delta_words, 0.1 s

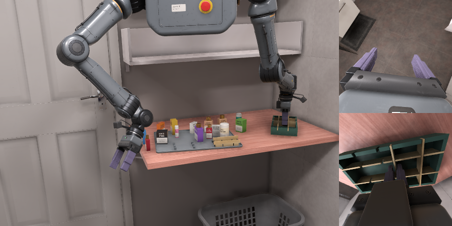R 602 501 1608, 0 100 1, 35 -1 94, 12. L -211 483 1080, -42 74 -53, -55 26 80, 94. Base. Camera 536, -1 25 97, 100 4 0

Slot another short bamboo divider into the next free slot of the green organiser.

R left 1 up 14 open 6 B500500500
